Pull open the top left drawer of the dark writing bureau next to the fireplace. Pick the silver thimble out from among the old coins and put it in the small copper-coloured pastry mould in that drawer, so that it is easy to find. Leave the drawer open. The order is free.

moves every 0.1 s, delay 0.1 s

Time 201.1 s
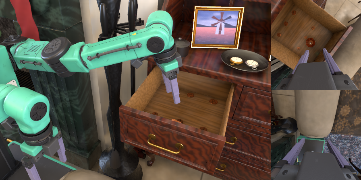C537 R445637340500600500458500409080e391584289 L531611392525597504528497404051e448579396

hold
hold
hold
hold
hold
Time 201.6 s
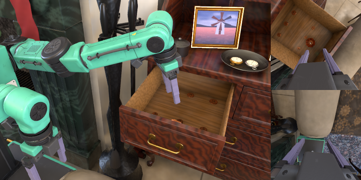C537 R445637340500600500458500409080e391584289 L531611392525597504528497404051e448579396

done
